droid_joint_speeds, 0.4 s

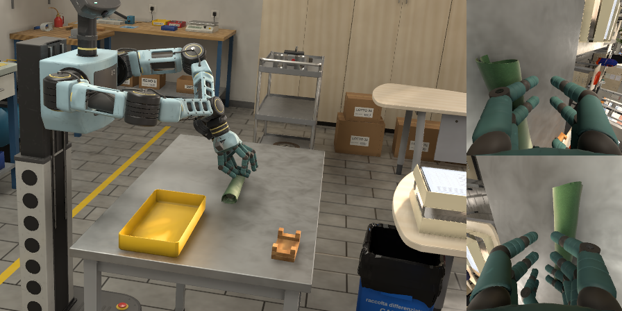R joints 90 18 -99 87 -118 73 77, 584 -29 79, 48 -2 -88, -88 2 -48, 18, tips 19 -17 131, 19 17 131, -19 17 131, -19 -17 131. L joints 103 20 -128 99 -141 54 107, 606 76 51, 74 -2 -67, 67 -1 74, 17, tips 19 17 131, 19 -16 131, -19 -16 131, -19 17 131. Torso joints 688. Base. Camera 850 -1814 728, -15 94 -31, 98 18 7

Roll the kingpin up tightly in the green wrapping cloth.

[0.00, 0.00, 0.00, 0.00, 0.00, 0.00, 0.00, 0.84, 0.000, 0.000, 0.000, 0.000, 0.000, 0.000, 0.000, 0.000, 0.000, 0.000, 0.000, 0.000, 0.00, 0.00, 0.00, 0.00, 0.00, 0.00, 0.00, 0.80, 0.000, 0.000, 0.000, 0.000, -0.004, 0.000, 0.000, -0.002, -0.001, 0.000, 0.000, 0.000, 0.000, 0.000, 0.000, 0.000]
